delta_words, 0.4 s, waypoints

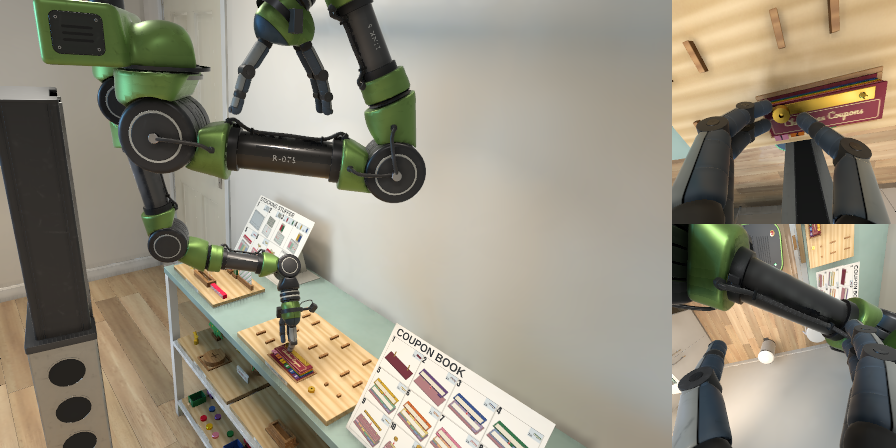R -77 79 716, 0 100 0, 86 0 51, 126, tips 0 -75 146, 12 74 147, -12 74 147. L -92 840 1167, -3 100 5, 33 6 -94, 27, tips 0 23 146, 12 -21 147, -12 -21 147. Base. Camera 1707, 2 35 93, 100 -6 0

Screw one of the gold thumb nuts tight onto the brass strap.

R right 0 tipaway 0 L right 2 away 2 ccw 55 open 1t500500500i500500500m500500500 B500501500
